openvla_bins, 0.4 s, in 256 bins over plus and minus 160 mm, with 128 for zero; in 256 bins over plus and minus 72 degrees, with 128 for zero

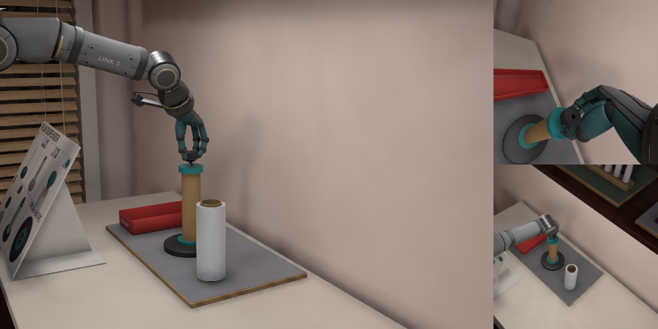R -126 -24 1217, -1 98 22, 52 -18 83, 28, tips 13 20 104, 17 61 105, 3 60 105. Base. Camera 1241, 1 -98 -22

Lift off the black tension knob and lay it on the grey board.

127 123 127 128 128 128 42 127 129 128 128 128 128 128 128 128 128 128 128
